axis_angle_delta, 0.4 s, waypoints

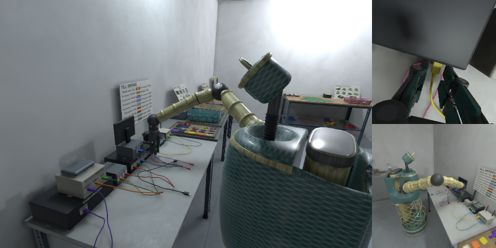R 834 -170 851, 1 -1 -100, 35 -94 1, 28. Base. Camera -106 699 1474, 58 -76 -31, -79 -61 2

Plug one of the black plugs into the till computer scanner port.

position: -3.4 -0.8 6.3; rotation: 0.04 -0.02 -1.00 7.0; gripper: 4.1
base: 0.0 0.0 0.0
